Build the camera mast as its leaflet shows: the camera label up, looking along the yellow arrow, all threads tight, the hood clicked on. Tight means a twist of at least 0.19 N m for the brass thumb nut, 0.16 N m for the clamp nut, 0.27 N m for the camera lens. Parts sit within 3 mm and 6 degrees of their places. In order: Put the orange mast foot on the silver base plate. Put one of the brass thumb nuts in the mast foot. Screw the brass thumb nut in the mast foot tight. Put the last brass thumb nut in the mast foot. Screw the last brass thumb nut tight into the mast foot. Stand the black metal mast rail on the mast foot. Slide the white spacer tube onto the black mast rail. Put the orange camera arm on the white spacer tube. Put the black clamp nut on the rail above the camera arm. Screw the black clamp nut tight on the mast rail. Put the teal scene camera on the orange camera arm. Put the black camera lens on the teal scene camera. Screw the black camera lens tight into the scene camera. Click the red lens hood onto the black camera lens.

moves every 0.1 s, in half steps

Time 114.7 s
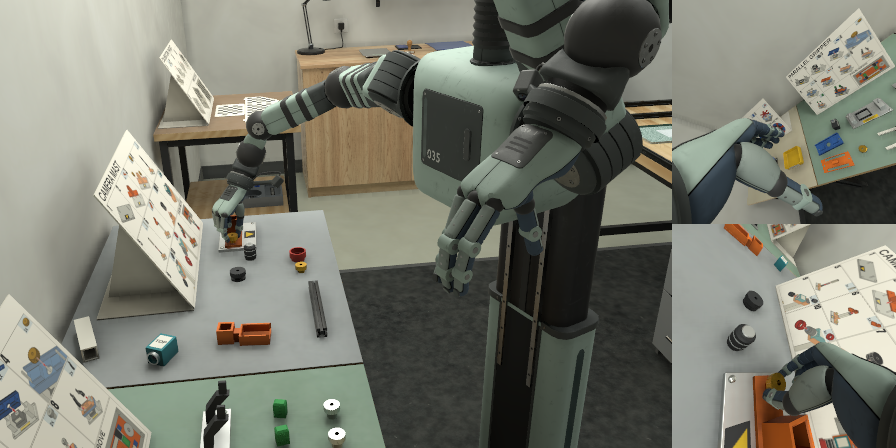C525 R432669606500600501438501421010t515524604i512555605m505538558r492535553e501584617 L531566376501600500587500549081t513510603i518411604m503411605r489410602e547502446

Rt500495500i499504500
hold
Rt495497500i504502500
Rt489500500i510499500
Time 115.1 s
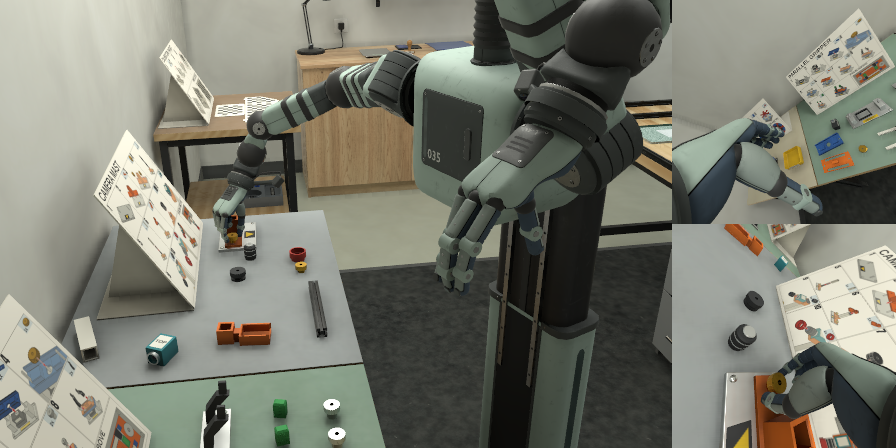C525 R432669606501600501438501421017t513519605i514559605m505538558r492535553e501584617 L531566376501600500587500549081t513510603i518411604m503411605r489410602e547502446

Rt485505500i514495500
Rt487507500i513494500
Rt495509500i505492499
Rt504512499i497489498
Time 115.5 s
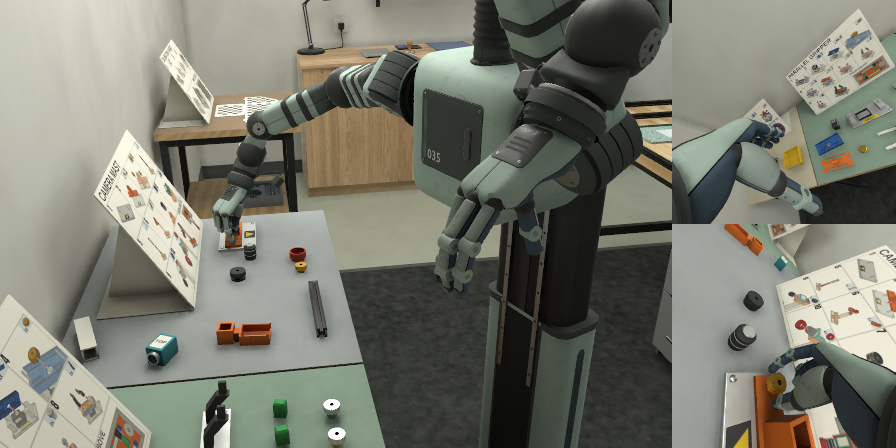C525 R432669606500600501438501421006t499526605i527552605m505538558r492535553e501584617 L531566376501600500587500549081t513510603i518411604m503411605r489410602e547502446

Rt510514498i492486496
Rt512509499
Ri494490496
Rt512508498i494490496
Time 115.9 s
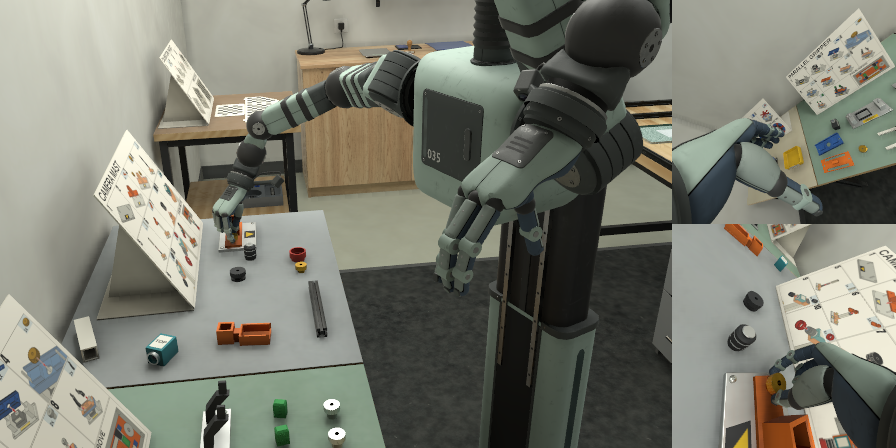C525 R432669606500600501438501421005t503527605i524551605m505538558r492535553e501584617 L531566376501600500587500549081t513510603i518411604m503411605r489410602e547502446

Rt512509497i494489495
Ri494489495
Rt512512496i494488495
Ri494488495
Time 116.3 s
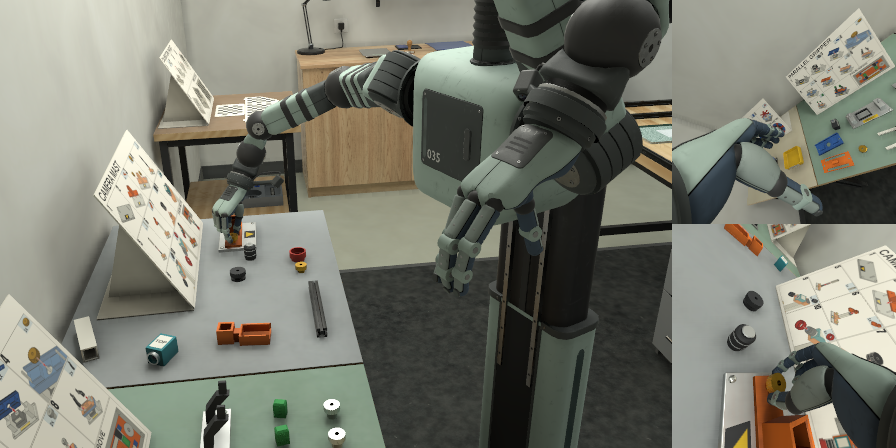C525 R432669606500600501438501421009t508524605i519554605m505538558r492535553e501584617 L531566376501600500587500549081t513510603i518411604m503411605r489410602e547502446

Rt510514495i495487495
hold
Rt503499500i496500500
Rt502496500i498503500
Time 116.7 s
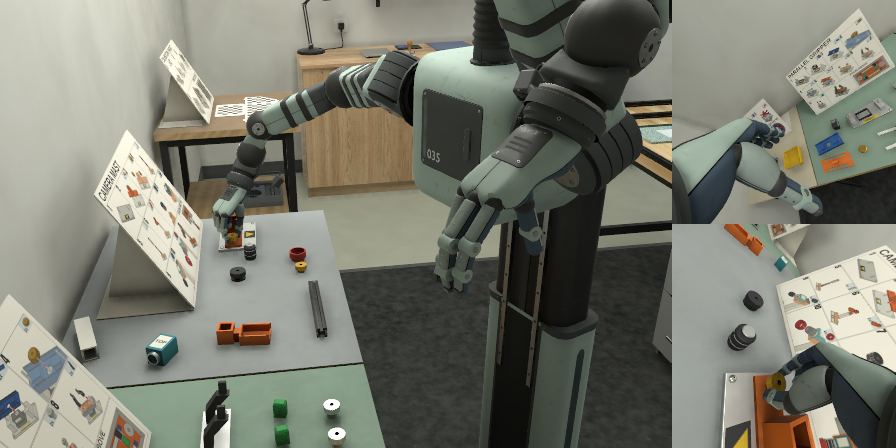C525 R432669606500600501438501421012t514523605i513556606m505538558r492535553e501584617 L531566376501600500587500549081t513510603i518411604m503411605r489410602e547502446

Rt501495500i498504500
Rt498496499i502503499
Rt492499500i508500500
Rt486503500i513497500
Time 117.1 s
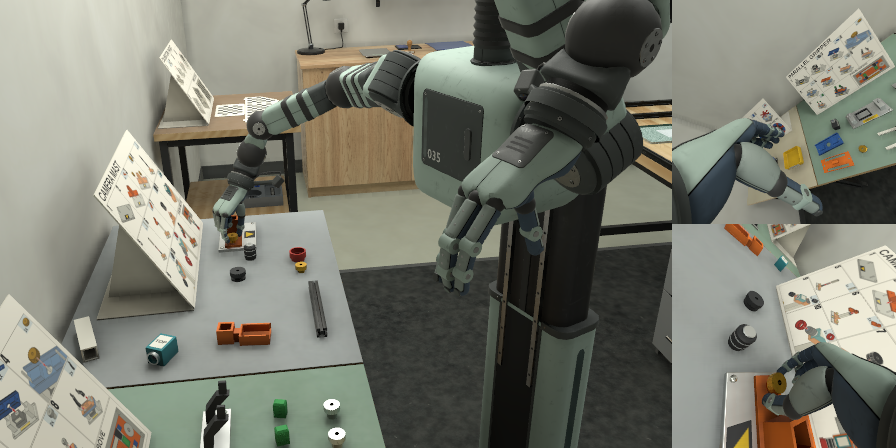C525 R432669607501600501438501421017t510519605i517559605m505538558r492535553e501584617 L531566376501600500587500549081t513510603i518411604m503411605r489410602e547502446

Rt485507500i513494500
Rt491508499i508492499
Rt501511499i500490498
Rt509513499i494487497
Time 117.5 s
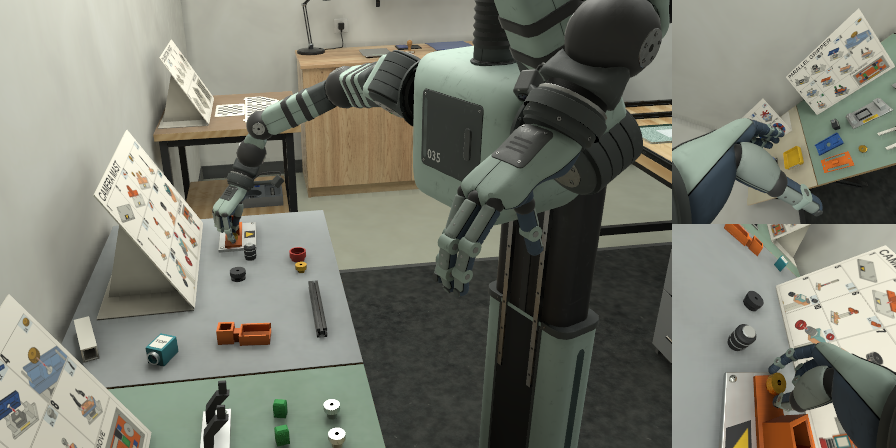C525 R432669606500600501438501421004t500528604i527550604m505538558r492535553e501584617 L531566376501600500587500549081t513510603i518411604m503411605r489410602e547502446

Rt511513498i492486496
Rt512508499i494490497
Ri494490496
Rt512508498i493490496
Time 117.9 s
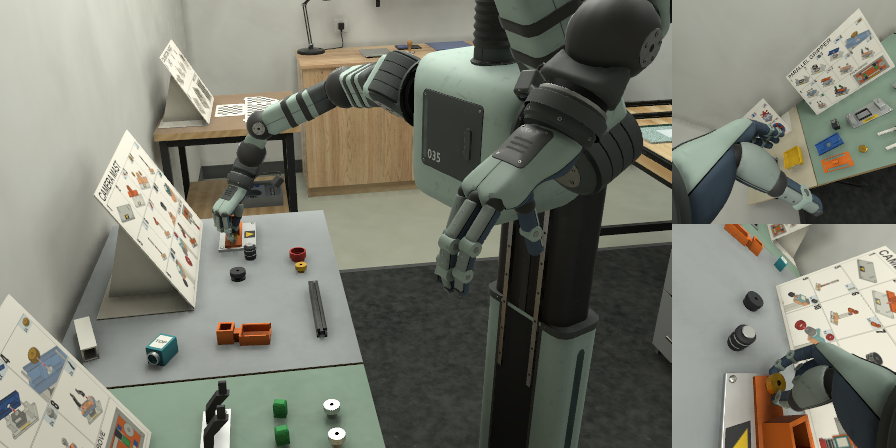C525 R432669606500600501438501421005t503527605i524551605m505538558r492535553e501584617 L531566376501600500587500549081t513510603i518411604m503411605r489410602e547502446

Rt512510497i493490495
Rt512511496i493489495
Rt511513496i494488495
Rt510514495i495487495
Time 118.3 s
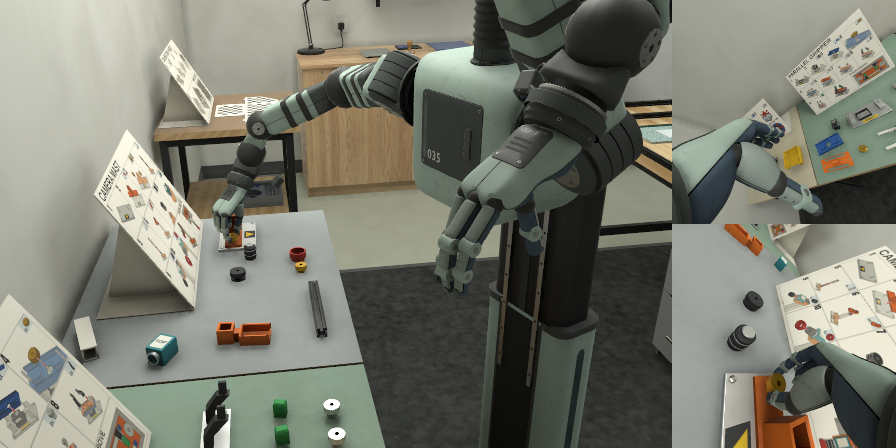C525 R432669606500600501438501421010t510524605i517555605m505538558r492535553e501584617 L531566376501600500587500549081t513510603i518411604m503411605r489410602e547502446

Rt509514495
Rt507515495
Rt502498500i498501500
Rt501495500i499504500
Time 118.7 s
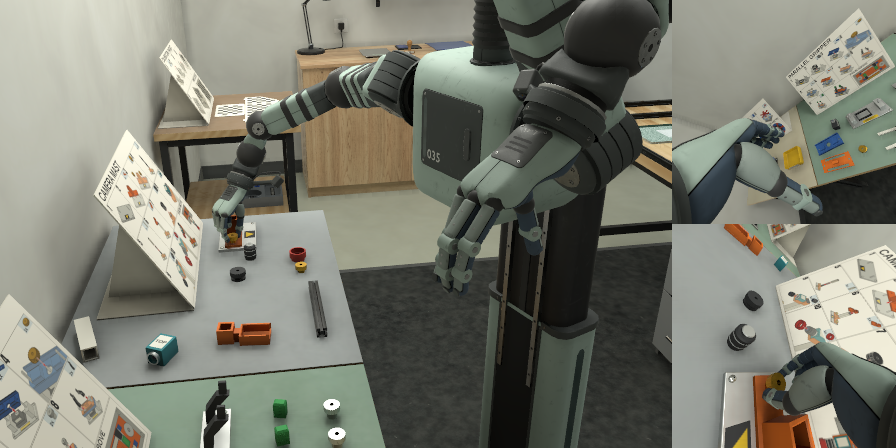C525 R432669606500600501438501421012t515523605i513556605m505538558r492535553e501584617 L531566376501600500587500549081t513510603i518411604m503411605r489410602e547502446

Rt499495500i500504500
Rt494497500i505502500
Rt488501500i511498500
Rt485505500i514495500
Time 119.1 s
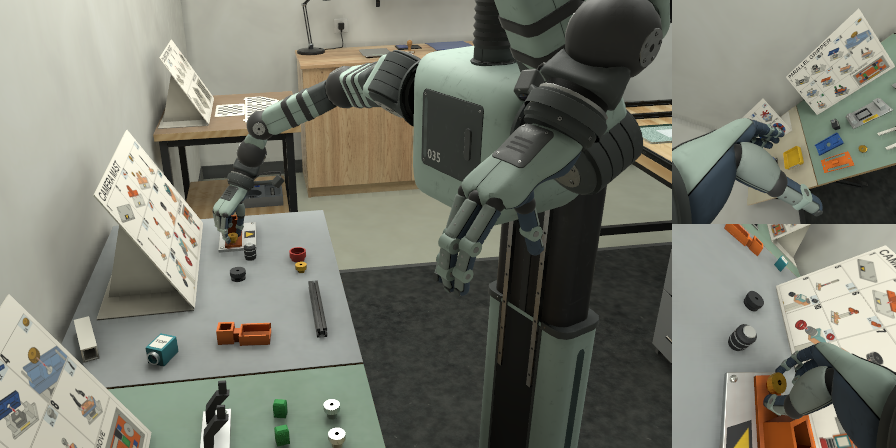C525 R432669606501600501438501421016t507520605i520558605m505538558r492535553e501584617 L531566376501600500587500549081t513510603i518411604m503411605r489410602e547502446

Rt488507500i511493500
Rt497509500i504491499
Rt506513499i496488497
Rt511515498i492486496
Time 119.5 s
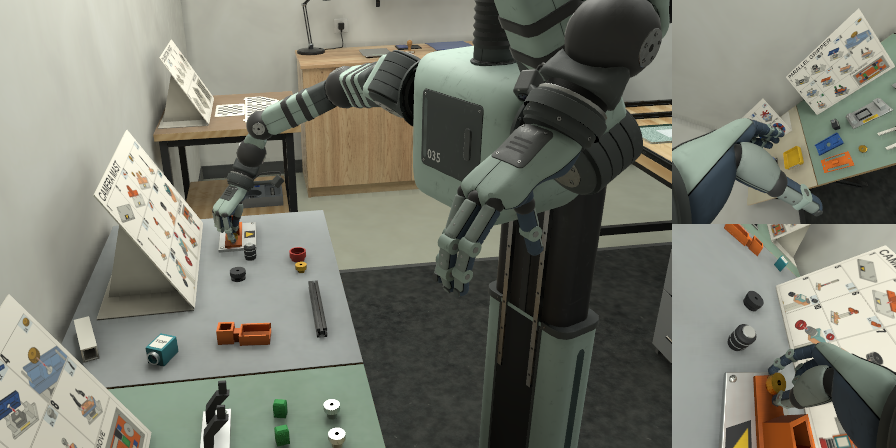C525 R432669606500600501438501421003t501528605i526550605m505538558r492535553e501584617 L531566376501600500587500549081t513510603i518411604m503411605r489410602e547502446

Rt512509499i493489497
hold
Rt512508498i494490496
Rt511510497i493489495
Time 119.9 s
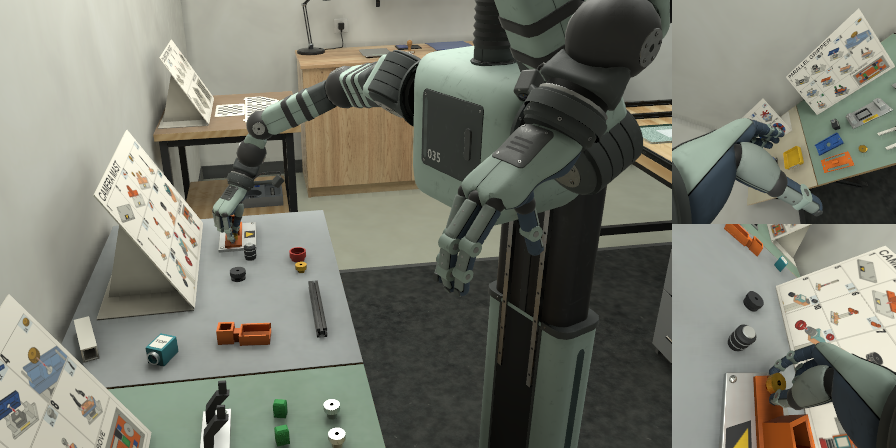C525 R432669606501600500438501421006t505526605i524551606m505538558r492535553e501584617 L531566376501600500587500549081t513510603i518411604m503411605r489410602e547502446

Rt511511496i493489495
Rt511512496i493489495
Rt510513495i494488495
Rt509514495i495487495
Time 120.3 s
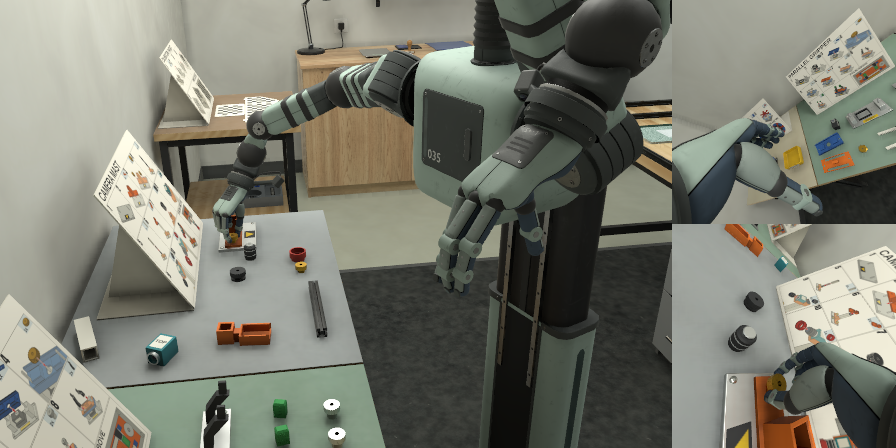C525 R433669606501600500438501421010t513524605i516555606m505538558r492535553e501584617 L531566376501600500587500549081t513510603i518411604m503411605r489410602e547502446

hold
Rt501499500i498500500
Rt499496500i499504500
R502498502t498495500i499504500
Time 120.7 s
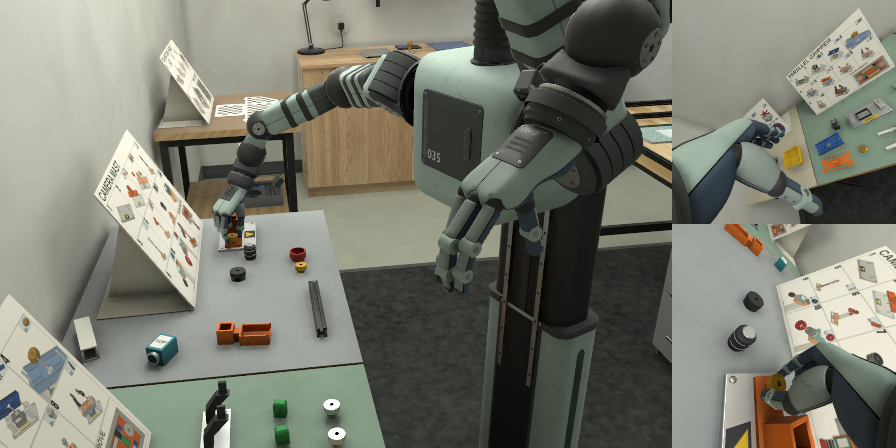C525 R432669606500600501438501421014t516522605i513558606m505538558r492535553e501584617 L531566376501600500587500549081t513510603i518411604m503411605r489410602e547502446

Rt495496499i503503499
Rt489499500i509500500
Rt485504500i514496500
Rt485507500i513494500
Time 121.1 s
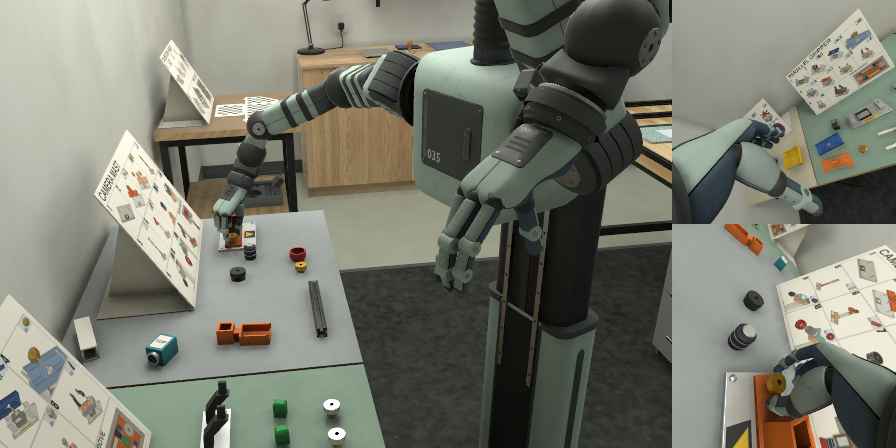C525 R432669607500600501438501421015t504521605i523557606m505538558r492535553e501584617 L531566376501600500587500549081t513510603i518411604m503411605r489410602e547502446

Rt493509499i506492499
Rt503511499i498489498
Rt510514498i493486496
Rt513509500i493488497
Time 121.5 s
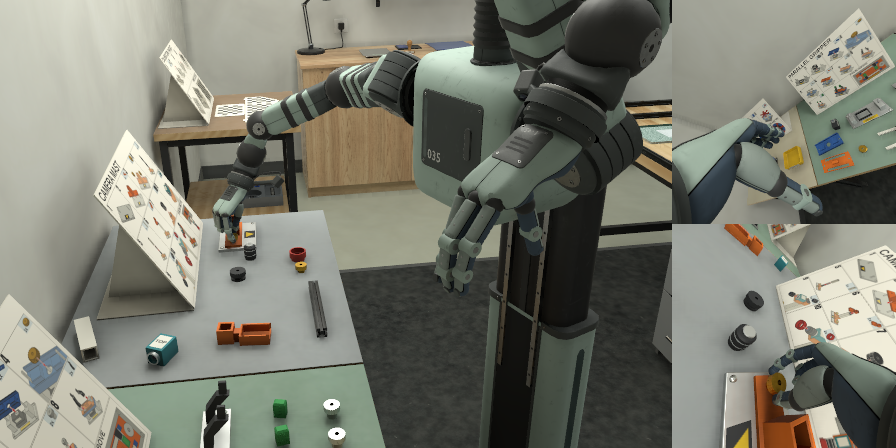C525 R432669606500600501438501421003t502529604i526550605m505538558r492535553e501584617 L531566376501600500587500549081t513510603i518411604m503411605r489410602e547502446

Rt511508499
Rt511508498i493490496
Rt511510497
Ri493489495
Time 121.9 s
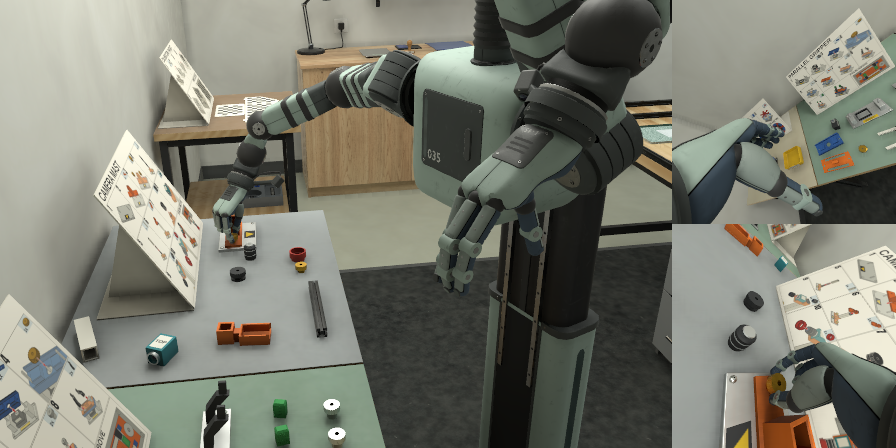C525 R432669606500600501438501421007t506526605i522552606m505538558r492535553e501584617 L531566376501600500587500549081t513510603i518411604m503411605r489410602e547502446

Rt511512496i494488495
Rt511513496i494488495
Rt510514495i495487495
hold
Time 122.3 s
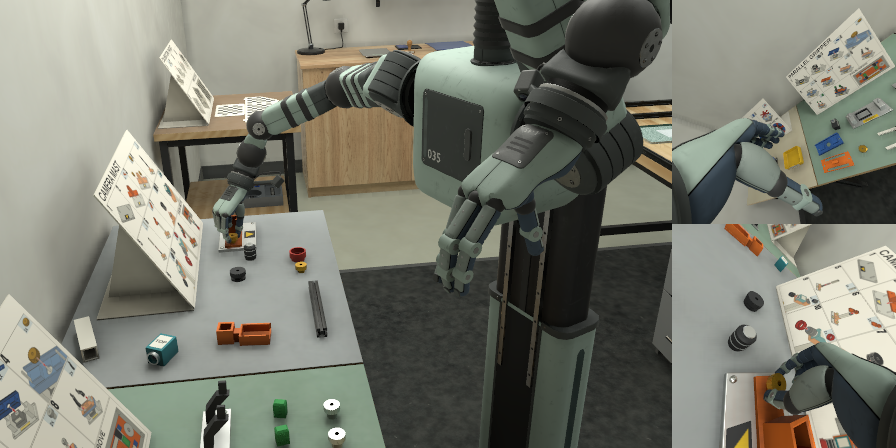C525 R432669606500600501438501421010t514524605i515555606m505538558r492535553e501584617 L531566376501600500587500549081t513510603i518411604m503411605r489410602e547502446

Rt502499499i496500499
Rt500497500i498502500
Rt500495500i499504500
Rt498496500i501503500
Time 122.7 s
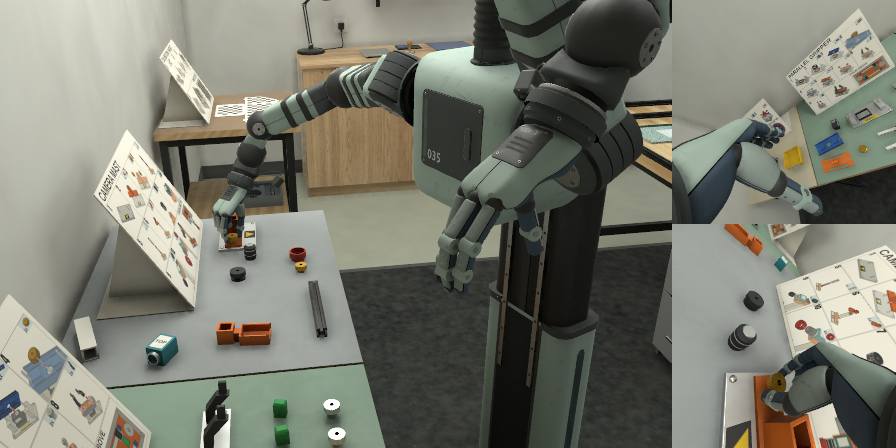C525 R432669606500600501438501421015t515521605i512559606m505538558r492535553e501584617 L531566376501600500587500549081t513510603i518411604m503411605r489410602e547502446

Rt492498500i506501500
Rt486502500i512497500
Rt485506500i514494500
Rt490508499i510492499
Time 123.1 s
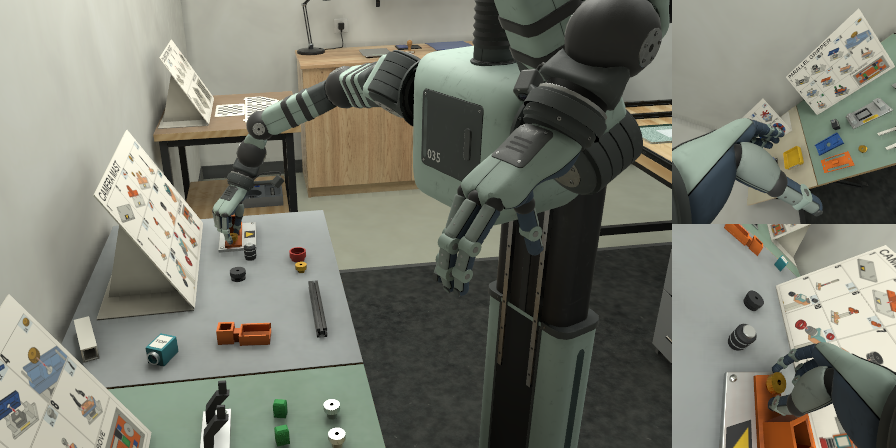C525 R432669607500600501438501421013t501522605i525556606m505538558r492535553e501584617 L531566376501600500587500549081t513510603i518411604m503411605r489410602e547502446

Rt499510499i502490498
Rt507513499i494487497
Rt511514498i492486496
Rt511508499i493489497
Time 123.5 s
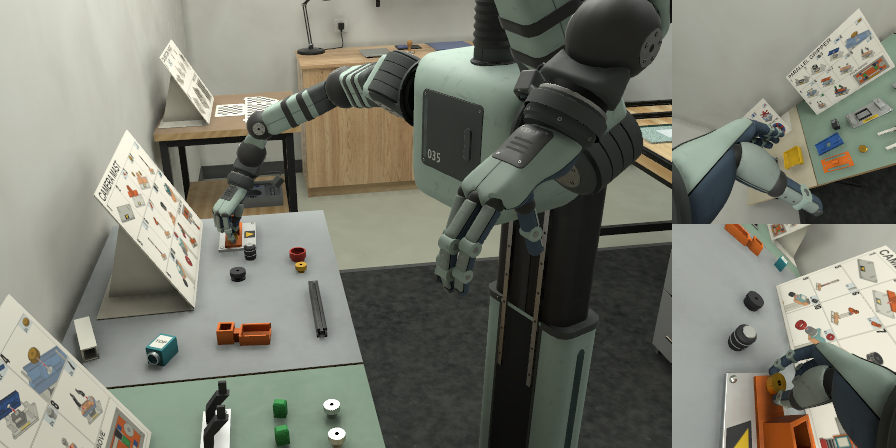C525 R432669606500600501438501421003t502529605i525550605m505538558r492535553e501584617 L531566376501600500587500549081t513510603i518411604m503411605r489410602e547502446

Rt512508499i494490496
Rt512508498i494490495
Ri493489495
Rt512511496i493489495
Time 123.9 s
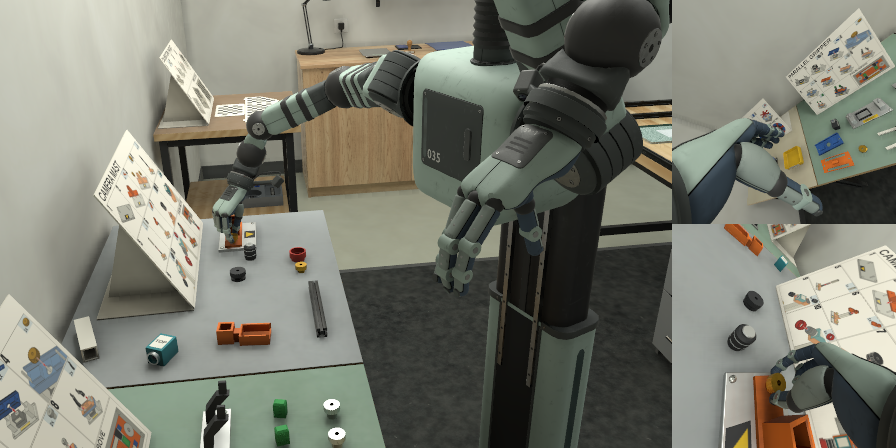C525 R432669606500600501438501421007t505526605i522553605m505538558r492535553e501584617 L531566376501600500587500549081t513510603i518411604m503411605r489410602e547502446

Ri493488495
Rt511513495i495487495
Rt510514495
Ri498485495
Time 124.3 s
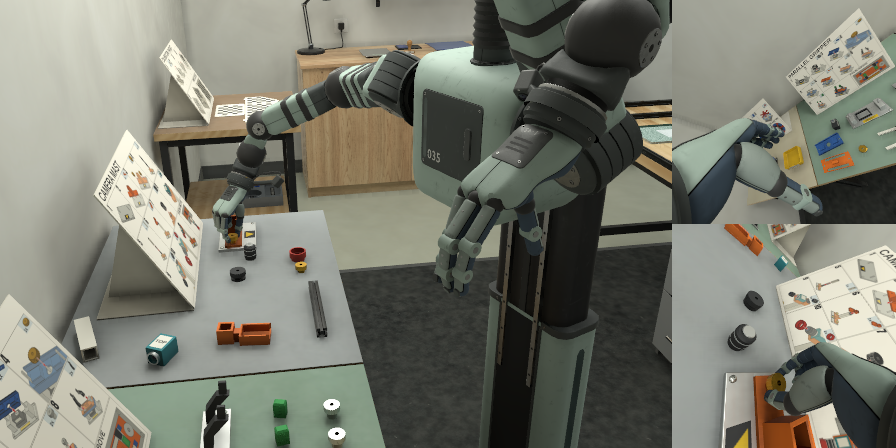C525 R432669606500600501438501421010t513524605i515556605m505538558r492535553e501584617 L531566376501600500587500549081t513510603i518411604m503411605r489410602e547502446

Rt503498500i497500500
Rt501495500i498503500
Ri500504500
Rt495497500i504502500
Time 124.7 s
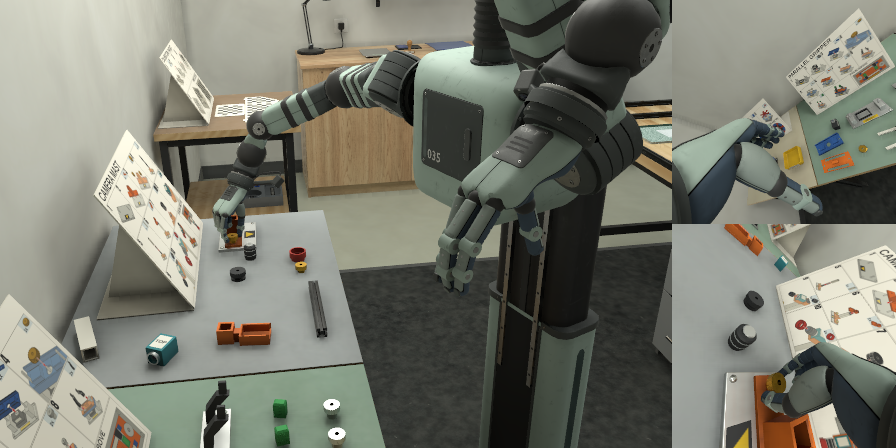C525 R432669607500600501438501421016t515520605i512559605m505538558r492535553e501584617 L531566376501600500587500549081t513510603i518411604m503411605r489410602e547502446

Rt489500500i510499500
Rt485504500i514495500
R502498498t487507500i513493500
Rt495509500i505492499
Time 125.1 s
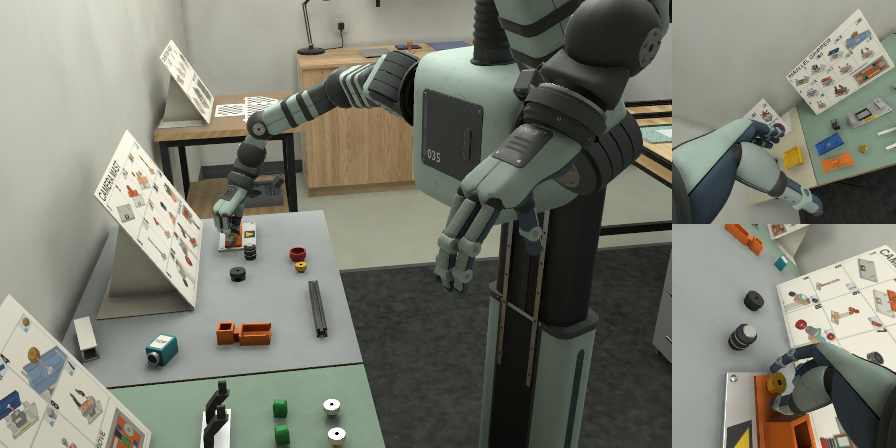C525 R432669606501600501438501421011t499523605i527554606m505538558r492535553e501584617 L531566376501600500587500549081t513510603i518411604m503411605r489410602e547502446

Rt504512499i497489497
Rt510514498i492486496
Rt512509499
Ri494490497
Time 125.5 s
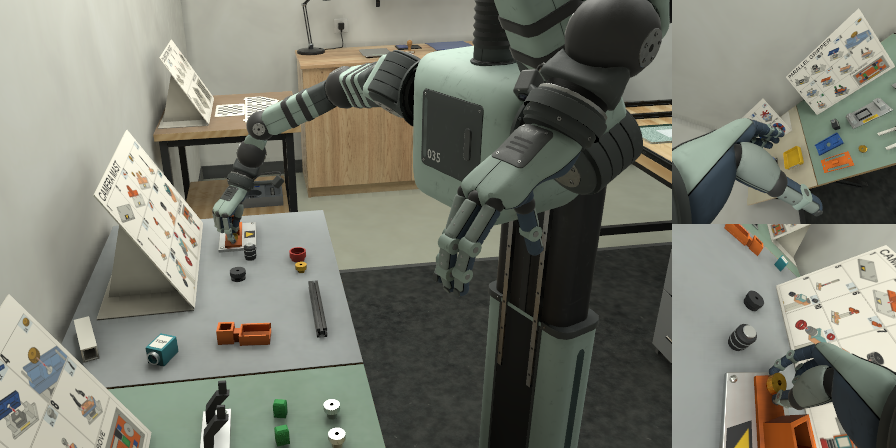C525 R432669606500600501438501421003t502528605i525550605m505538558r492535553e501584617 L531566376501600500587500549081t513510603i518411604m503411605r489410602e547502446

Rt512508498i494490496
Ri493490495
Rt511511496
Rt512512496i494488495
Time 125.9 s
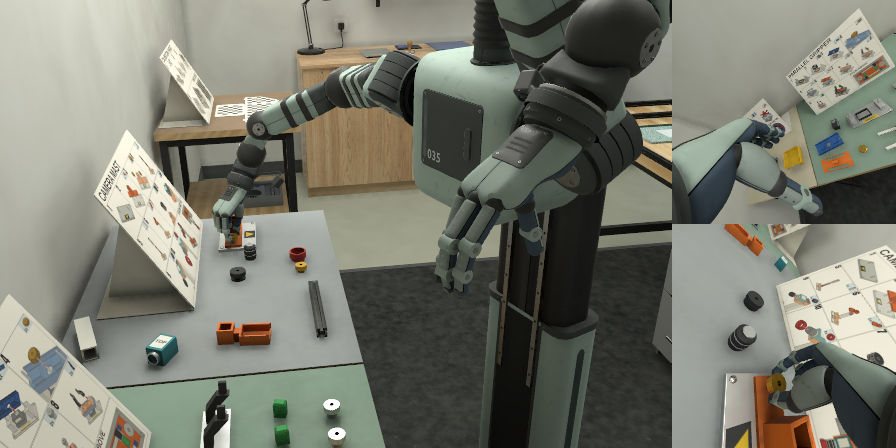C525 R432669606500600501438501421008t506525605i520553605m505538558r492535553e501584617 L531566376501600500587500549081t513510603i518411604m503411605r489410602e547502446

Rt511513495i495488495
Rt510514495i495487495
Rt509515495
Rt504499500i497500500
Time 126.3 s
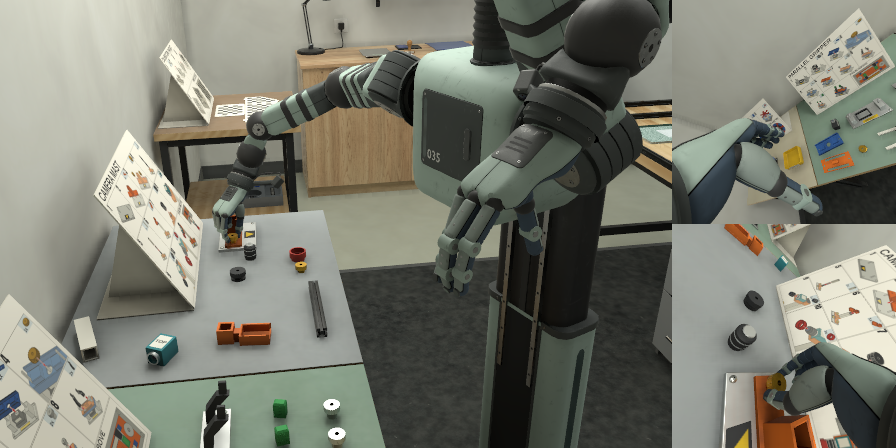C525 R432669606500600501438501421010t514524605i513555605m505538558r492535553e501584617 L531566376501600500587500549081t513510603i518411604m503411605r489410602e547502446

Rt502497500i499503500
Rt500495500i499504500
Rt497496500i501503500
Rt491498500i507500500
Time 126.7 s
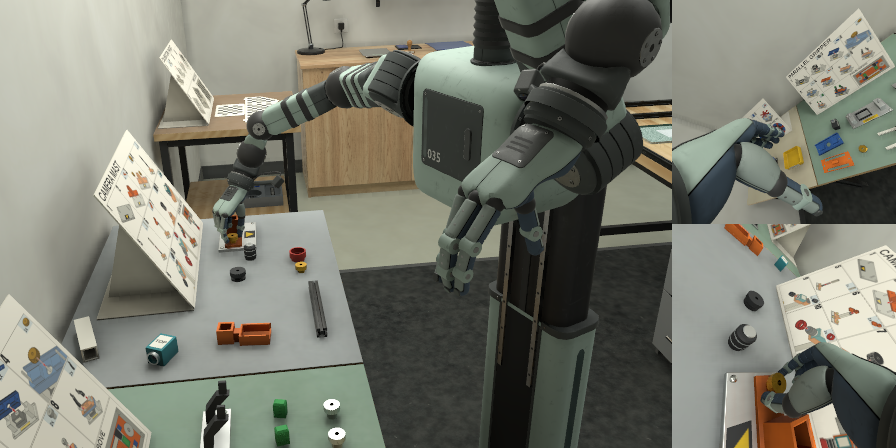C525 R432669606500600501438501421017t514519605i513559605m505538558r492535553e501584617 L531566376501600500587500549081t513510603i518411604m503411605r489410602e547502446

Rt486503500i513497500
Rt485507500i514494500
Rt492508499i509492499
Rt501511499i500490498
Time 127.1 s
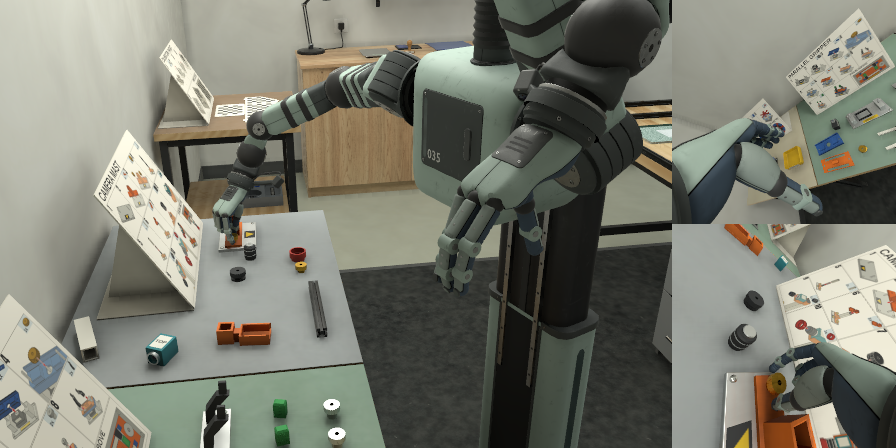C525 R432669606500600501438501421008t499525605i528553605m505538558r492535553e501584617 L531566376501600500587500549081t513510603i518411604m503411605r489410602e547502446

Rt509514498i493486496
Rt511513498i492486496
Rt512508499i494490497
hold
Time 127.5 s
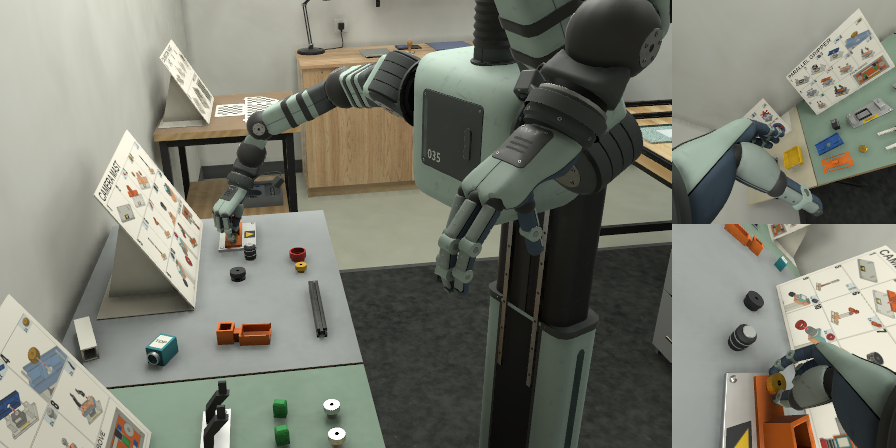C525 R432669606500600500438501421003t502528605i525550605m505538558r492535553e501584617 L531566376501600500587500549081t513510603i518411604m503411605r489410602e547502446

Rt512508498i493490496
Rt512510497i493490495
Rt512511496i493489495
Rt511513496i494488495
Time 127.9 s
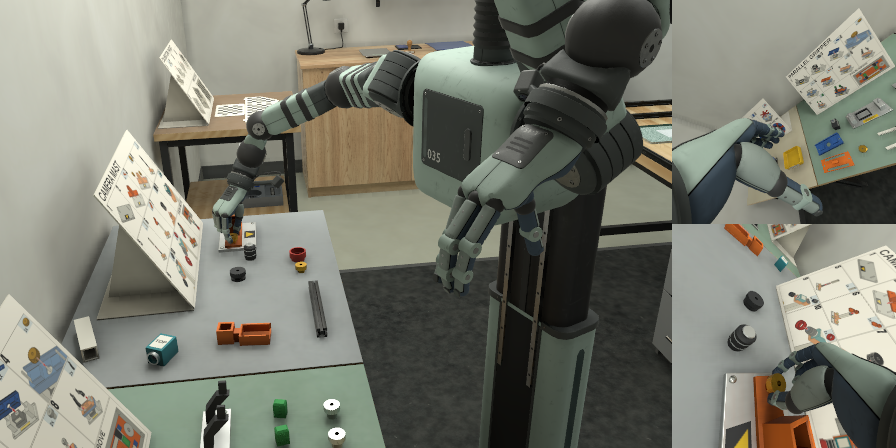C525 R432669606500600501438501421009t508525605i519554605m505538558r492535553e501584617 L531566376501600500587500549081t513510603i518411604m503411605r489410602e547502446

Rt510514495
Rt509514495i497486495
hold
Rt503498500i498502500
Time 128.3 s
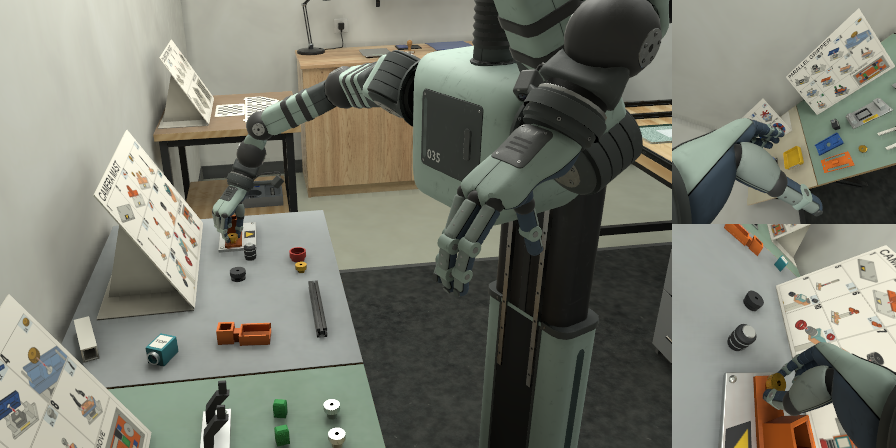C525 R432669606500600501438501421010t515524605i513555605m505538558r492535553e501584617 L531566376501600500587500549081t513510603i518411604m503411605r489410602e547502446

Rt501495500i499504500
Rt499495500i500504500
Rt494497500i505502500
Rt488501500i511498500
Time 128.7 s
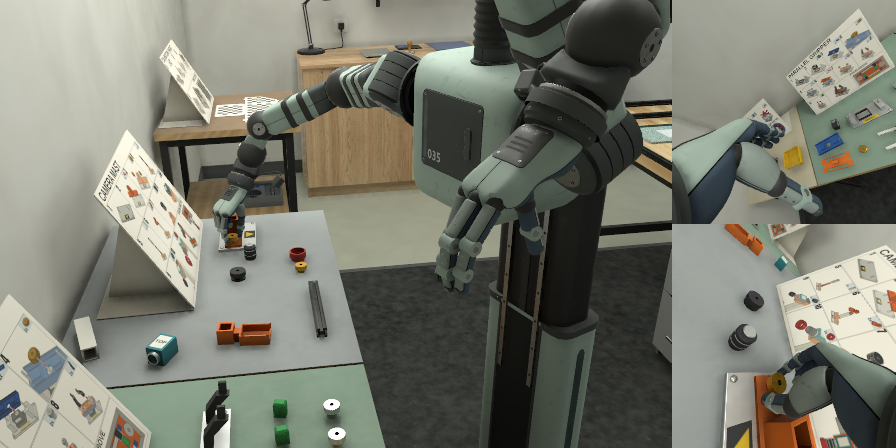C525 R433669606500600501438501421017t512519605i515559605m505538558r492535553e501584617 L531566376501600500587500549081t513510603i518411604m503411605r489410602e547502446

Rt485506500i514495500
Rt489508500i511493500
Rt497510500i503491499
Rt506512499i496488497
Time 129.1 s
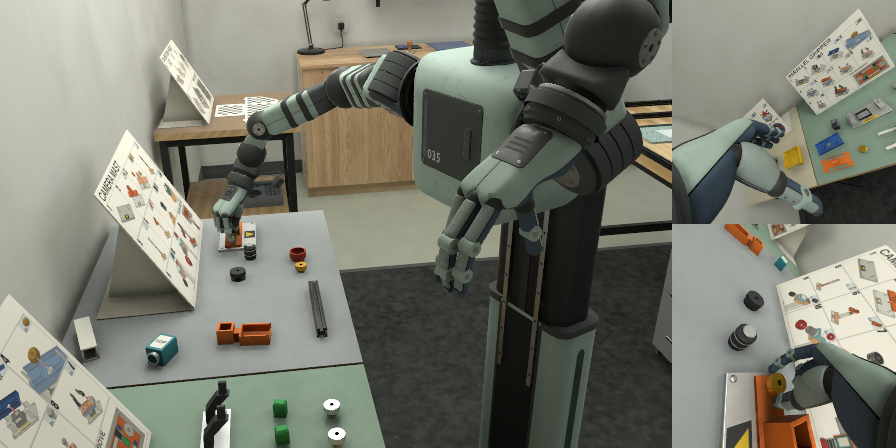C525 R432669606500600501438501421005t500527605i527551605m505538558r492535553e501584617 L531566376501600500587500549081t513510603i518411604m503411605r489410602e547502446

Rt510514498i492486496
Rt512509499i493489497
Ri494490496
Rt512508498i494490496
